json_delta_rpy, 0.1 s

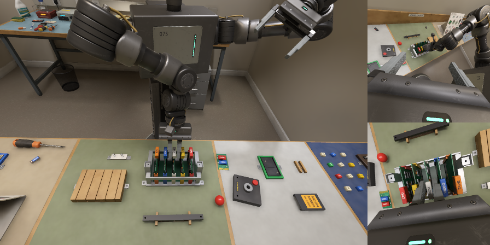R 531 -114 106, 40 -11 -91, -26 -97 0, 19. L 453 198 471, 26 -77 -58, -79 -51 33, 110. Base. Camera 873 -222 639, -66 26 -71, 29 95 7

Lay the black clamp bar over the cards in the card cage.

{"right": {"grip": 0.23}}
